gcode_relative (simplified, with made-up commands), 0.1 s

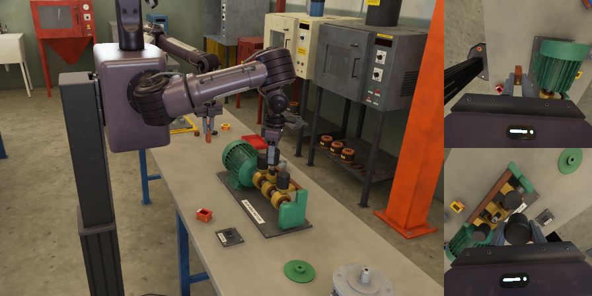R 507 -60 274, 0 0 -100, -64 -77 0, 47. L 377 264 272, 0 0 -100, 100 0 0, 15. Base. Camera -99 -1091 850, 34 84 -42, 93 -36 1

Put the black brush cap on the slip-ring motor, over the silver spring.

T1 G91 G1 X10.0 Y15.9 Z-3.0 A0.0 B-0.1 C2.6 S37.3
T2 G91 G1 X0.0 Y0.0 Z0.0 A0.0 B0.0 C0.0 S7.8
